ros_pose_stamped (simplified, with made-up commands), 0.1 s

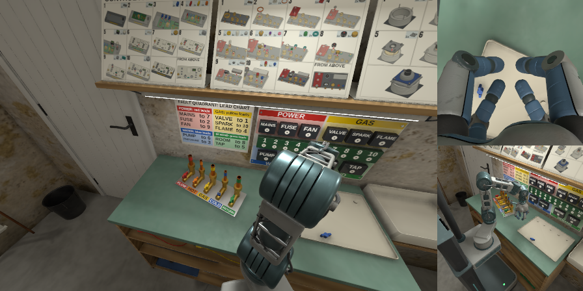R 434 -53 150, 0 1 -100, 93 -37 0, 30, tips 0 -25 158, 24 0 157, 0 24 157, -24 0 157. Base. Camera 25 180 735, 78 15 -61, 19 -98 0
pose: {position: {x: 0.4345, y: -0.0530, z: 0.1496}, orientation: {x: -0.828, y: -0.561, z: -0.003, w: 0.003}}
gripper: {position: 0.0300}
thumb: {thumb_x: 0.0000, thumb_y: -0.0248, thumb_z: 0.1577}
index: {index_x: 0.0243, index_y: 0.0000, index_z: 0.1572}
middle: {middle_x: 0.0000, middle_y: 0.0242, middle_z: 0.1570}
ring: {ring_x: -0.0240, ring_y: 0.0000, ring_z: 0.1575}
base: {forward: 0.0000, left: 0.0000, turn_left: 0.000}

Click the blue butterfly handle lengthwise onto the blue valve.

pose: {position: {x: 0.4243, y: -0.1049, z: 0.1426}, orientation: {x: -0.845, y: -0.535, z: -0.002, w: -0.002}}
gripper: {position: 0.0304}
thumb: {thumb_x: 0.0000, thumb_y: -0.0250, thumb_z: 0.1578}
index: {index_x: 0.0247, index_y: 0.0000, index_z: 0.1574}
middle: {middle_x: 0.0000, middle_y: 0.0241, middle_z: 0.1572}
ring: {ring_x: -0.0245, ring_y: 0.0000, ring_z: 0.1576}
